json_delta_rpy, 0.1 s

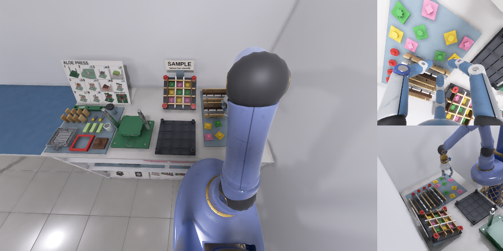R 461 -56 183, 0 0 -100, 0 100 0, 37, tips 0 -26 147, 23 13 147, -23 13 146. Base. Head 1 57. Camera 10 153 734, 54 1 -84, 2 -100 0

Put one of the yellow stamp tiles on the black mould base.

{"arm": {"position": {"x": -3.0, "y": 0.9, "z": -8.0}}}
